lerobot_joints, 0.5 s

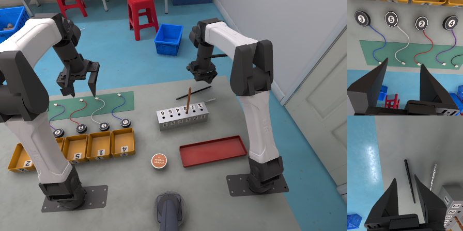R joints 16 45 55 79 88 -95, 517 -208 60, 0 3 -100, -93 -37 -1, 42. L joints 1 23 75 80 90 -2, 400 296 126, 4 0 -100, 6 100 0, 75. Camera -88 -6 635, 58 -5 -81, -8 -100 0
{"right_j1.pos": 16.1, "right_j2.pos": 45.2, "right_j3.pos": 55.3, "right_j4.pos": 79.1, "right_j5.pos": 88.4, "right_j6.pos": -95.3, "right_grip.pos": 56, "left_j1.pos": 1.0, "left_j2.pos": 23.0, "left_j3.pos": 75.2, "left_j4.pos": 79.6, "left_j5.pos": 90.1, "left_j6.pos": -2.3, "left_grip.pos": 100}

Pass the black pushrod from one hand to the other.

{"right_j1.pos": 16.0, "right_j2.pos": 45.6, "right_j3.pos": 58.3, "right_j4.pos": 76.8, "right_j5.pos": 89.3, "right_j6.pos": -96.1, "right_grip.pos": 44, "left_j1.pos": 1.0, "left_j2.pos": 23.0, "left_j3.pos": 75.2, "left_j4.pos": 79.6, "left_j5.pos": 90.1, "left_j6.pos": -2.3, "left_grip.pos": 100}
